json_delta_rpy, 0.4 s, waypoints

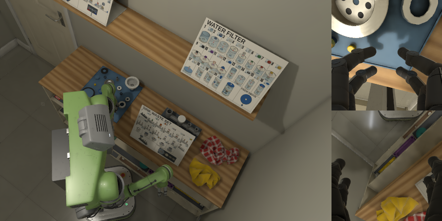R 362 -141 191, 0 0 -100, 0 100 0, 126, tips 18 -74 147, 18 74 147, -18 74 147, -18 -74 147. L 124 485 71, -1 -4 -100, 90 -44 1, 33, tips 19 24 146, 18 -25 146, -18 -24 146, -18 24 146. Base. Camera 151 -428 1775, 20 43 -88, 97 -20 12

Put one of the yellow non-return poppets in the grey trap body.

{"right": {"position": {"x": -0.3, "y": 0.4, "z": 0.0}, "index": {"index_x": 0.0, "index_y": -0.1, "index_z": 0.0}, "middle": {"middle_x": 0.0, "middle_y": -0.1, "middle_z": 0.0}}, "left": {"position": {"x": -63.8, "y": 17.1, "z": -16.3}, "rotation": {"roll": -4.4, "pitch": 2.7, "yaw": 15.4}, "grip": 0.18, "thumb": {"thumb_x": 0.0, "thumb_y": -5.3, "thumb_z": 0.3}, "index": {"index_x": 0.0, "index_y": 6.2, "index_z": 0.5}, "middle": {"middle_x": 0.0, "middle_y": 6.8, "middle_z": 0.5}, "ring": {"ring_x": 0.0, "ring_y": -6.8, "ring_z": 0.5}}}
